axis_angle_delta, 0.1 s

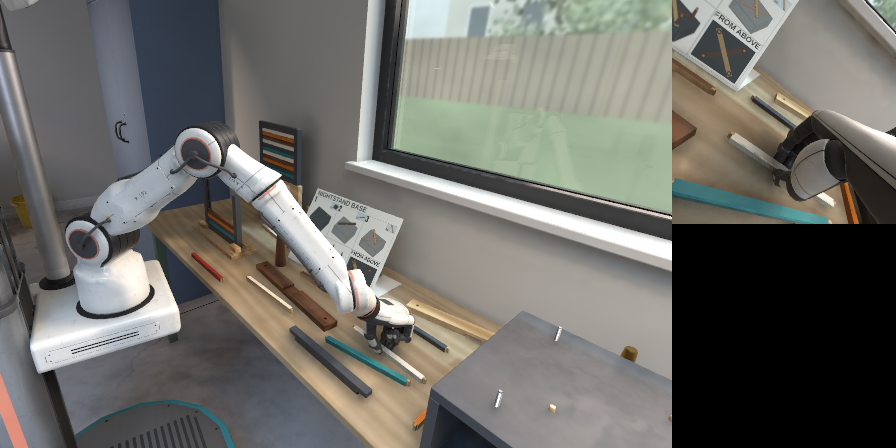R 640 -358 782, 10 1 -99, 99 13 10, 7, tips 21 53 175, 33 82 177, 9 82 177, -14 57 90, -30 57 80. Base. Camera 71 -948 1461, 52 77 -38, 84 -54 5

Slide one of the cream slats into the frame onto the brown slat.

position: 0.0 -0.1 -0.1; rotation: 0.11 -0.99 -0.06 0.1; gripper: 0.0; thumb: 0.4 3.2 -1.3; index: -0.3 -1.8 -0.7; middle: -0.1 -1.7 -0.8; ring: 0.0 0.0 -0.4; little: 0.0 0.1 -0.3
base: 0.0 0.0 0.0
